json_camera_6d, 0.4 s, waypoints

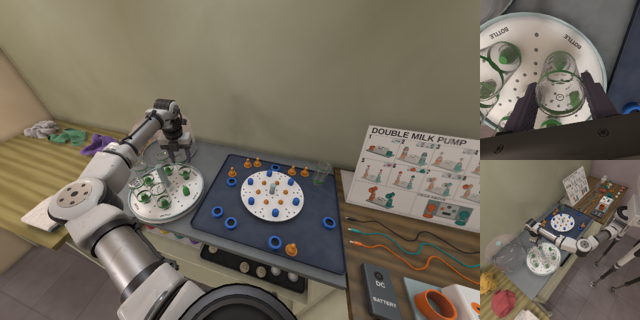R -245 -1 740, 0 75 66, 100 -4 4, 52. Base. Camera 626, 0 -75 -66
{"arm": {"position": [-0.245, -0.001, 0.740], "rotation": [-0.053, -0.659, 0.750, 0.999, -0.037, 0.038], "gripper": 0.052}, "base": [0.000, 0.000, 0.000]}

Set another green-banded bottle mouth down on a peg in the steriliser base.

{"arm": {"position": [-0.244, 0.008, 0.749], "rotation": [-0.053, -0.659, 0.750, 0.999, -0.036, 0.038], "gripper": 0.067}, "base": [0.000, 0.000, 0.000]}
